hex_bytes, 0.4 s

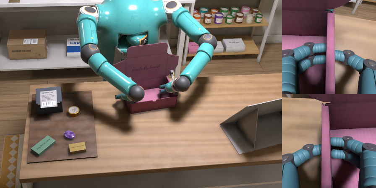R -14 1349 1487, -21 69 69, 96 1 28, 5, tips 0 -13 128, 12 9 132, -12 10 128. L 205 1351 1554, -17 72 67, 97 0 26, 5, tips 0 11 128, 12 -10 131, -12 -11 129. Base. Camera 1373, 3 67 74, 100 -5 0

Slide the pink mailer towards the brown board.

800800800800800800FFF800800800800800800800800800800800800800800800FFF800800800800800800800800800821785818
